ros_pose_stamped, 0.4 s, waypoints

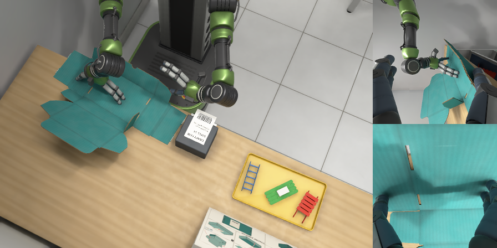R 504 -76 3, 14 1 -99, 3 100 1, 126, tips 0 -96 131, 12 96 133, -12 93 135. L 397 151 117, -3 -100 -3, 9 3 -100, 126, tips 0 85 140, 12 -83 142, -12 -83 142. Base. Camera 954 470 1489, -30 -12 -95, -43 90 2
right_pose: {position: {x: 0.5043, y: -0.0757, z: 0.0027}, orientation: {x: 0.016, y: 0.997, z: 0.004, w: 0.071}}
right_gripper: {position: 0.1261}
right_thumb: {thumb_x: 0.0000, thumb_y: -0.0964, thumb_z: 0.1313}
right_index: {index_x: 0.0115, index_y: 0.0957, index_z: 0.1326}
right_middle: {middle_x: -0.0115, middle_y: 0.0929, middle_z: 0.1346}
left_pose: {position: {x: 0.3968, y: 0.1509, z: 0.1171}, orientation: {x: 0.041, y: 0.717, z: -0.695, w: 0.022}}
left_gripper: {position: 0.1261}
left_thumb: {thumb_x: 0.0000, thumb_y: 0.0850, thumb_z: 0.1398}
left_index: {index_x: 0.0115, index_y: -0.0827, index_z: 0.1416}
left_middle: {middle_x: -0.0115, middle_y: -0.0827, middle_z: 0.1416}
base: {forward: 0.0000, left: 0.0000, turn_left: 0.000}

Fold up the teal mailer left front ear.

right_pose: {position: {x: 0.5021, y: -0.0765, z: -0.0050}, orientation: {x: 0.013, y: 0.997, z: 0.007, w: 0.071}}
right_thumb: {thumb_x: 0.0000, thumb_y: -0.0860, thumb_z: 0.1378}
right_index: {index_x: 0.0115, index_y: 0.0871, index_z: 0.1382}
right_middle: {middle_x: -0.0115, middle_y: 0.0869, middle_z: 0.1381}
left_pose: {position: {x: 0.4193, y: 0.0987, z: 0.1306}, orientation: {x: 0.041, y: 0.679, z: -0.732, w: 0.021}}
left_thumb: {thumb_x: 0.0000, thumb_y: 0.0837, thumb_z: 0.1406}
left_index: {index_x: 0.0115, index_y: -0.0830, index_z: 0.1414}
left_middle: {middle_x: -0.0115, middle_y: -0.0830, middle_z: 0.1414}
base: {forward: -0.0001, left: 0.0000, turn_left: 0.000}
